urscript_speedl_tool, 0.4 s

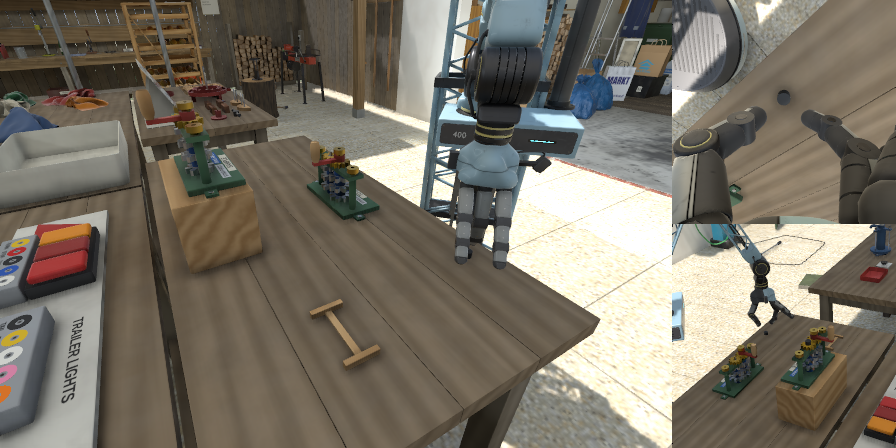R 261 363 578, 0 100 1, -23 1 -97, 40, tips 0 -32 175, 30 125 157, 0 30 178, -30 125 157. Base. Camera 436, -1 52 85, 100 2 0

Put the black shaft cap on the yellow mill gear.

speedl(in_tool([0.005, 0.003, 0.038, 0.00, 0.01, 0.01]), a=5)
rq_move(190)
set_thumb([0.000, 0.000, 0.000])
set_index([0.000, 0.000, 0.000])
set_middle([0.000, 0.000, 0.000])
set_ring([0.000, 0.000, 0.000])
set_base([0.000, 0.000, 0.000])
